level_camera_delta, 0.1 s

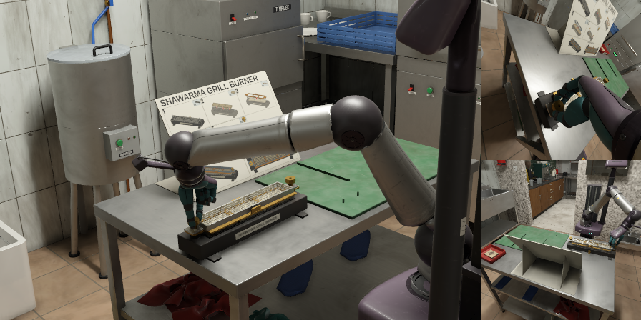R -137 660 1355, -1 100 0, 12 0 99, 18, tips 14 28 124, 24 60 125, 6 60 125, -10 42 56, -22 42 51. Base. Camera 751, -2 36 93, 100 5 0

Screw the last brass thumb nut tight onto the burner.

R500500498500565500485t502513497i498493498m500491496r500500500l500500500
